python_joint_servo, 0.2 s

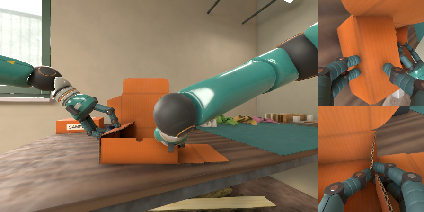R joints 114 41 -99 120 -157 94 30, 562 -36 35, 87 -4 -49, -7 -100 -3, 0, tips 0 -5 145, 12 10 145, -12 10 146. L joints 86 86 -60 108 -60 44 -69, 544 165 85, 24 -70 -68, -25 -72 65, 36, tips 0 28 145, 12 -26 147, -12 -25 147. Torso joints 368. Base. Head 0 0. Camera 180 0 163, 100 0 0, 0 -100 0
right.servo_j([1.991, 0.715, -1.721, 2.095, -2.741, 1.649, 0.527])
right.gripper.move(0.000)
right.move_thumb(0.000, -0.005, 0.145)
right.move_index(0.012, 0.010, 0.145)
right.move_middle(-0.012, 0.010, 0.146)
left.servo_j([1.509, 1.492, -1.045, 1.881, -1.044, 0.767, -1.196])
left.gripper.move(0.036)
left.move_thumb(0.000, 0.028, 0.145)
left.move_index(0.012, -0.026, 0.147)
left.move_middle(-0.012, -0.025, 0.147)
torso.move(0.368)
base.move(0.000, 0.000, 0.000)
head.move(0.002, -0.001)

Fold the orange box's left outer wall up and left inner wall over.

right.servo_j([1.975, 0.688, -1.757, 2.051, -2.778, 1.655, 0.527])
right.move_thumb(0.000, 0.008, 0.139)
right.move_index(0.012, -0.001, 0.142)
right.move_middle(-0.012, 0.000, 0.143)
left.servo_j([1.639, 1.484, -1.142, 1.976, -1.354, 0.787, -0.886])
left.gripper.move(0.044)
left.move_thumb(0.000, 0.032, 0.145)
left.move_index(0.012, -0.029, 0.147)
left.move_middle(-0.012, -0.029, 0.147)
